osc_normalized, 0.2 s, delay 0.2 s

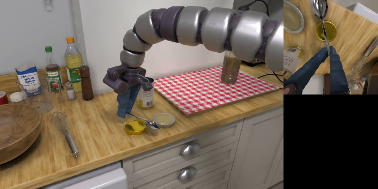R 779 -218 53, 22 -3 -98, 27 96 4, 11. Camera 467 406 493, 31 -83 -46, -94 -34 -1

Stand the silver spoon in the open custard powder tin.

[0.000, 0.000, 0.000, 0.000, 0.000, 0.000, 0.99]
